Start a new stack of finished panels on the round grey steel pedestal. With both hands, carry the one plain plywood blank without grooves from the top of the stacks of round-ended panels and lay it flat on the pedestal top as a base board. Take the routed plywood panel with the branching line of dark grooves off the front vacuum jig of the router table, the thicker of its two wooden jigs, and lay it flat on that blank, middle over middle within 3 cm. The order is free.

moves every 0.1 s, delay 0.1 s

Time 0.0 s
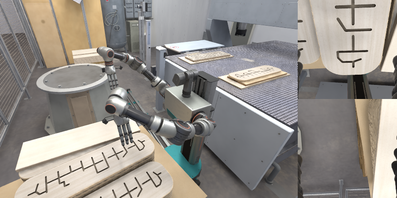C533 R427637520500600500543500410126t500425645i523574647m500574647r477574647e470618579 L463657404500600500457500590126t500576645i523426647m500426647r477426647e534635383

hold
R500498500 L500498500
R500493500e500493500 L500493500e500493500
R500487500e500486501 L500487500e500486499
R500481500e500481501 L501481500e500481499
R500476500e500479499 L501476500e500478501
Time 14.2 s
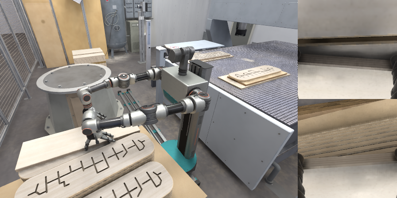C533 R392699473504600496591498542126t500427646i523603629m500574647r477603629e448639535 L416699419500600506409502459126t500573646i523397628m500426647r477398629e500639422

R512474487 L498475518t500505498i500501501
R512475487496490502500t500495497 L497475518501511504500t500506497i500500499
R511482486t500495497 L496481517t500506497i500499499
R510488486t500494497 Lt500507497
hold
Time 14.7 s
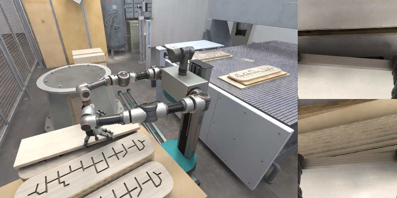C533 R392692473505600496591497542126t500427645i523603629m500575646r477603629e448635535 L416692420500600506409503459126t500573646i523398630m500426647r477398629e500635422

Rt500494498
Rt500494498m500499500 Lt500506497
Rt500494498
Rt500494497 Lt500507497 B500499500
Rt500494497m500501500 B500496500
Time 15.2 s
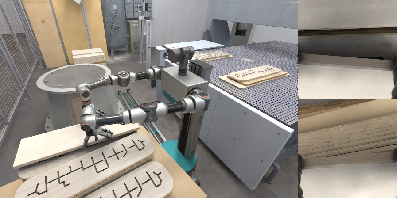C533 R392692473505600496591497542126t500425645i523603629m500573647r477603629e448635535 L416692420501600507409503459126t500575645i523397629m500427647r477398629e499635422

Lm500498499 B501492499
Rt500494497 B501488499
B499485499
Rm500502499 Lt500507496 B499482499
Rt500494497 Lm500497498 B501478499
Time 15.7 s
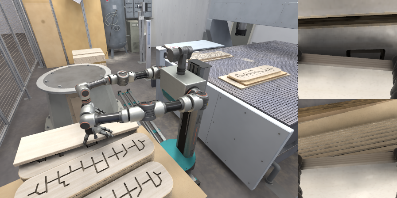C533 R390692478505600496591497541126t500425645i523603629m500573647r477603629e446635539 L414692424501600507409504459126t500575645i523397629m500428647r477398629e497635427

B501474498
Rt500493497m500502499 Lm500496498 B500471498
Rm500503499 Lm500496499 B500468498
Lm500496499 B500465498
B501462497
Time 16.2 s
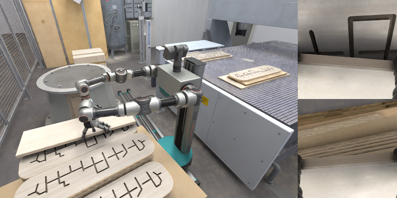C533 R383692492505600496591497541126t500424645i523603629m500573647r477603629e440635554 L407692439501600507409503460126t500576645i523397629m500426646r477398629e490635441

Rm500503499 B501458497
B500455497
B501452497
Lt500506497m500498500 B501450496
B501447496
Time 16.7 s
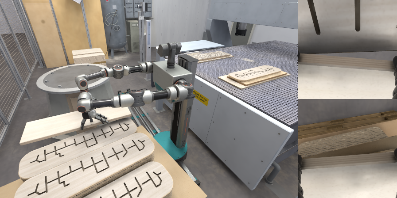C533 R373692516505600496592497540126t500425645i523603629m500574647r477603629e430635576 L396692462501600507408503461126t500576645i523397629m500425646r477398629e479635463

B502445496
B502442497
Lm500499499 B502440496
Lm500500499 B502438496
B502436496
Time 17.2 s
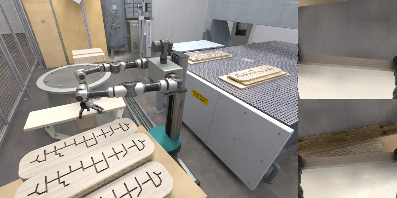C533 R359692547505600496592497538126t500424645i523603629m500574647r477603629e417635607 L381692493501600507408504462126t500576645i523397629m500425647r477398629e465635493

Rm500503498 B503434496
B503432495
B503431495
Rm500503499 Lt500505498 B504430495
Rt500493496 B504428495
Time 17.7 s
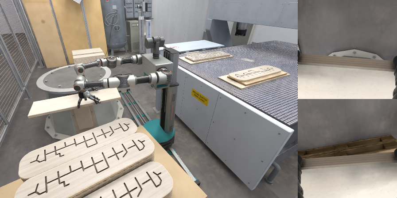C533 R343692584505600496593497537126t500424645i523603629m500574646r477603629e402635642 L364692529501600507407504464126t500576644i523397629m500425646r477398629e448635528

Lm500500501 B504427495
B505427495
B505426495
Lm500501500 B505425495
B506425495
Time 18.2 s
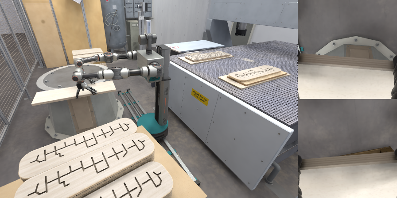C533 R325692624505600495594497535126t500424644i523603629m500574646r477603629e386635682 L346692569501600507406504466126t500576645i523397629m500425647r477398629e429635566

B506425495
Rt500494497 B506425495
Lt500504497m500501500 B506426495
B507426495
Rt500495498 B507427495
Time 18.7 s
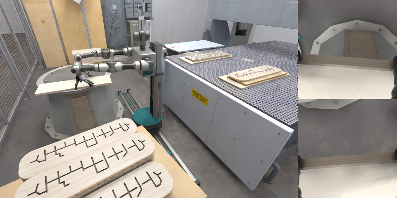C533 R307692665505600495594497533126t500424644i523603629m500574646r477603629e369635722 L326692610501600507406504467126t500576645i523397629m500426646r477398629e410635605

Rm500502500 L497491517t500504498 B507427495
Rt500496498 B508428495
B507429495
Rm500501499 B507431495
Rt500496498 B508432496
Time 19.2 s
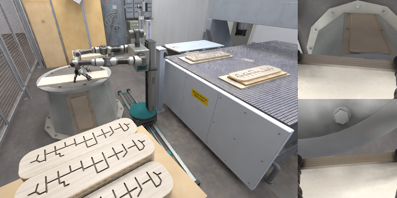C533 R289692706505600495595497531126t500425645i523603629m500575647r477603629e352635761 L308692650502600507405504469126t500576644i523397629m500426646r477398629e391635644

Rm500500499 Lt500503499m500501501 B508434496
B508436496
Rt500496499 Lt500502499 B508437495
Rt500497499 B508439496
Lt500502500 B507442496
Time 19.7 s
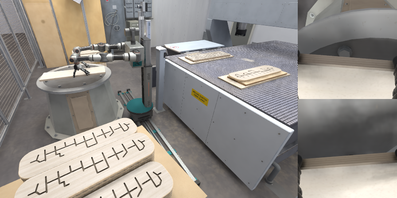C533 R274692742505600495595497530126t500425645i523603629m500575646r477603629e337635796 L291692686502600507404504471126t500575645i523397629m500425646r477398629e374635678

Rm500499501 B507444496
Lt500502499m500503501 B508447496
Rt500495497 B507449497
Rt500494497m500497501 Lt500504498 B507452497
Rm500497501 B507455497
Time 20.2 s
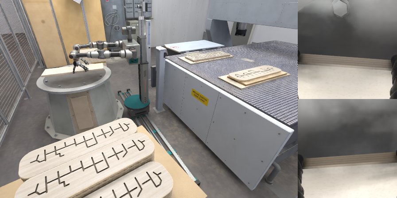C533 R260692773505600495596497528126t500426646i523603629m500576646r477603629e325635826 L277692717502600506404504472126t500574646i523397629m500426647r477398629e360635708

Rm500497501 Lt500505498 B506458497
Rm500497501 Lt500504498 B506460497
B505463498
Lt500505497 B505467498
Lm500501500 B505471498
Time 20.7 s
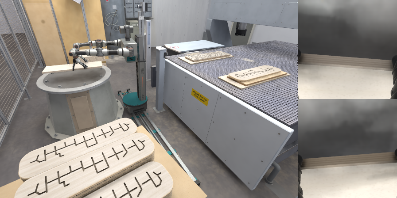C533 R250692796505600495596497527126t500425645i523603629m500574646r477603629e315635849 L266692740502600506404504473126t500575646i523397629m500427647r477398629e349635730

B504474498
Rt500496498 B504477498
Rm500497501 B503480499
Lm500499500 B502484499
B502488499
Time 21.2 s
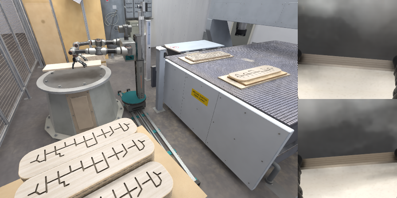C533 R244692810504600495596497527126t500425645i523603629m500574646r477603629e310635862 L260692754502600506404504474126t500576645i523397629m500428647r477398629e343635743

Rt500497499m500498502 Lt500503499 B502491499
B501495500
Lt500502499
Rm500497501 Lm500499499
hold
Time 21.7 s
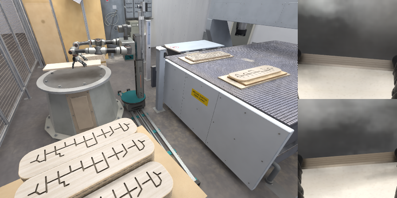C533 R242692814505600495596497527126t500426646i523603629m500575647r477603629e308635866 L258692758502600506404504474126t500575645i523397629m500427647r477398629e341635747

Rt500496498m500496501
Lm500499500
Rt500495497
Rm500497500
hold
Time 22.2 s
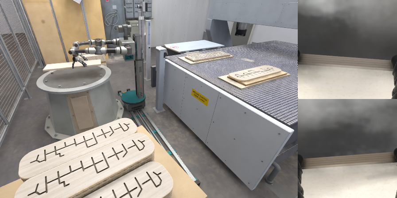C533 R243692814505600495596497527126t500426645i523603629m500574647r477603629e308635866 L258692758502600506403503474126t500574646i523397629m500426646r477398629e341635747

Rm500498500
Rt500496498 Lt500503499
R508495485 L499495518
R509508488t500497499m500499501 L500508521m500501500
R510522491 L501521524
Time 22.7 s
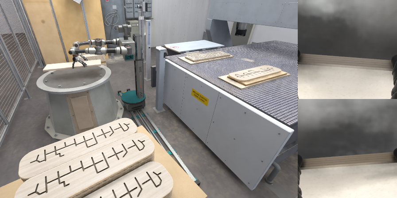C533 R243693814504600495596497527126t500425645i523603629m500573646r477603629e308636866 L258693758502600506404503474126t500574646i523397629m500426647r477398629e341635747

R511531493t500498499 L501531525502511504500t500503498
R511535493m500499501 L502535525
R512535493496491503500 L503535525t500504498
R512532493t500497499 L502532525
R510526491 L501526523
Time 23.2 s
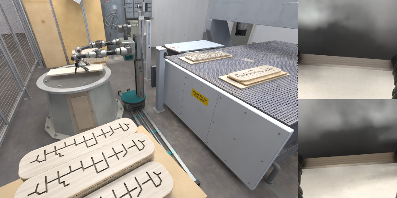C533 R245715819504600495596497526126t500427646i523603629m500574647r477603629e306644875 L260715762502600506403503475126t500573646i523397629m500426646r477398629e341645745

R508520487 L499520520
R507512485m500498500 L499513517
R507507484 L498507516m500500501
R507503484497490502500 L498503517502510504500
R507502485t500496498 L498501517502510503500
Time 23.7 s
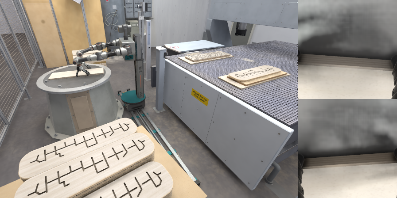C533 R245728820505600495596497526126t500427646i523603629m500573647r477603629e306652875 L261728763502600507403504475126t500574646i523397629m500426647r477398629e341653748

R507500485t500496498 L498501517
R507501485497490501500m500500501 L497501517
R506501484t500496498m500501500 L497501517
Lt500503499m500501500
hold
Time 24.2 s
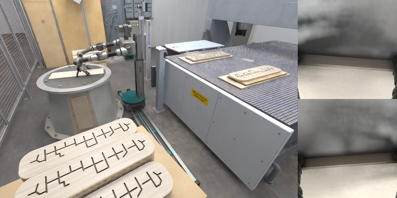C533 R246729820504600495597498526126t500426645i523603629m500573647r477603629e307654873 L261729763500600507403502475126t500574645i523397629m500425647r477398629e341656750

Rt500497499 Lt500503499
R505500485 L498500516m500502500
R504500489498493499500 L499500512502508500500
R503500494498495498500 L500500507502505499500
R501500500499496498500 L501500501502504499500t500503498
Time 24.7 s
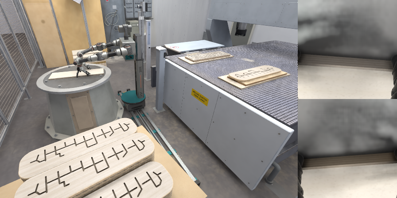C533 R246729820503600494597498525126t500426646i523603629m500574647r477603629e307654874 L261729763500600507403502474126t500574646i523397629m500426646r477397629e341655749

R500497505499498499500 L503497495502503499500t500503498
R500488510 L505487492501502500500
R502477512t500499499 L508476491t500501500m500499500
R505467510500499502500t500501500 L510467493499501502500t500499501
R507462507499500505500 L511462496499500505500
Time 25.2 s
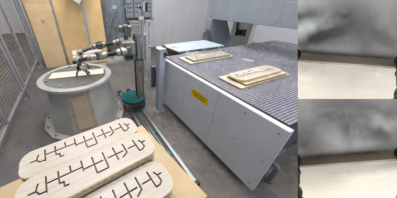C533 R246723824504600493596498527126t500424644i523603629m500574647r477603629e305650881 L263722760500600508403502475126t500577644i523397629m500426647r477397629e343650740

R509461505497500510500 L511461498498500510500
R510462503496500514500 L510462499496499514500
R510463502496501515500 L511463500495499516500
R511463502495501516500 L511463500496499516500e522460474
R511464501495500516500e508466528 L511464500496499516500e521463479
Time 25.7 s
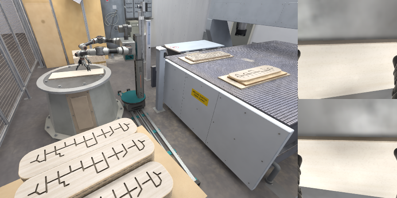C533 R251702826480597487594523525126t500425645i523603629m500574647r477603629e304632901 L269702759475597501406476475126t500576645i523397629m500426647r477397629e352630720

R510464501495501516500 L511464501496499516500e521467483
R509464501496501516500 L511464500496499516500
R510464501496501516500 L510464500495499516500
R510464501496501516500 L510464500495499516500
R509465501496501517500 L510465500495499516500
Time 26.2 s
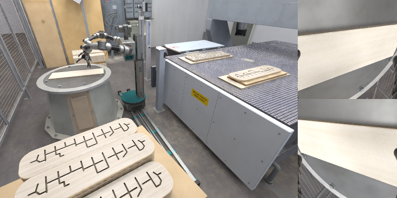C533 R256681826450584479582554520126t500425645i523603629m500574647r477603629e309615914 L274681759446584492419446476126t500576645i523397629m500426647r477397629e364612711

R509465501496501517500 L510465500495499516500
R510465501495501516500 L510465500495498516500
R510465501495502517500e511479507 L509465500495498517500e515477500
R509465501496502517500e510480503 L509465501495498517500
R509465500496501517500e509484503 L510465500495498516500
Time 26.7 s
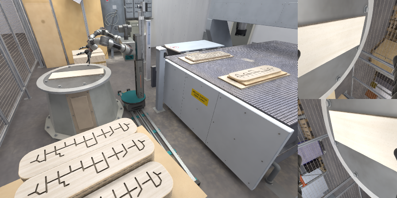C533 R260661827425561474560579512126t500425645i523603629m500574647r477603629e315604920 L279661759422561484442421480126t500576645i523397629m500426647r477397629e374599708

R509467501496501516500e508487503 L509466499495498516500
R508469501496502515500e506488501 L508469500495499515500
R506474500497502513500e504491499 L507474501496499513500
R503485500498501508500e502496499 L504486500498499507500
R501496500
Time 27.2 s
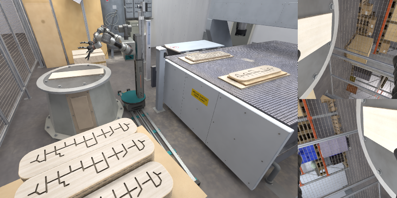C533 R264644827411537472537593505126t500425645i523603629m500574647r477603629e319597922 L283644759409537479466407486126t500576645i523397629m500426647r477397629e380591708

L499500500
hold
hold
hold
B500501502
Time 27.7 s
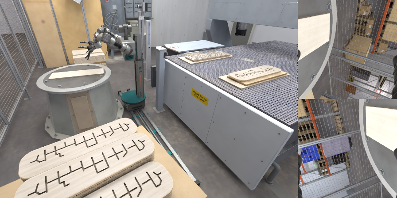C533 R264644827411535472536593505126t500425645i523603629m500574647r477603629e320596922 L283644759409536478466407486126t500576645i523397629m500426647r477397629e380591708

B500503506
B499506513
L500500499500500501500 B498510520
L501500498 B498514526
B498517532
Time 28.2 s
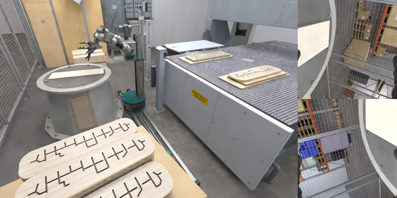C533 R266644816412536468535593506126t500425645i523603629m500574647r477603629e317596915 L288644749410536474467407485126t500576645i523397629m500426647r477397629e386591704

B498520538
B498524544
B499528549
B500532554
B500536559
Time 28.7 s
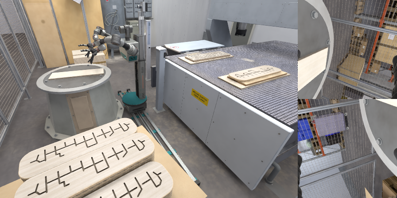C533 R276644777418536454534593512126t500425645i523603629m500574647r477603629e311596886 L309644714416536460470407480126t500576645i523397629m500426647r477397629e411591687

B502539563
B506542567
B508546571
B510549575
B515551578
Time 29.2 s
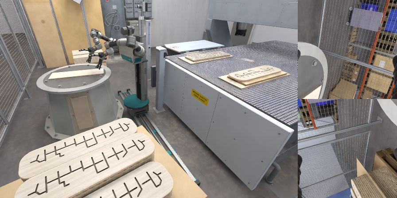C533 R303644716433536435530593520126t500425645i523603629m500574647r477603629e309596832 L350644664429536440476407473126t500576645i523397629m500426647r477397629e455591665

B519552580
B522553581
B526553582
B530552583
B533550584
